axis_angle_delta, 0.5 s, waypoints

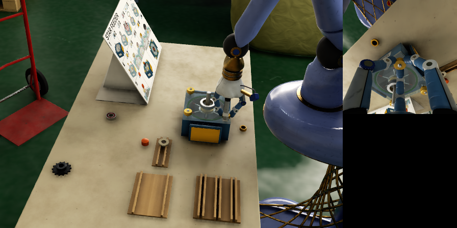R 339 114 96, -1 0 -100, 82 57 -1, 19, tips 0 -18 145, 16 8 145, -15 9 145. Base. Camera 187 1270 980, 22 -76 -61, -95 -31 4

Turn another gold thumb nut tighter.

position: -0.1 0.0 0.3; rotation: 0.00 0.00 -1.00 37.0; gripper: 2.2; thumb: 0.0 2.9 -1.9; index: -3.5 -1.9 -3.0; middle: 3.4 -2.2 -2.9
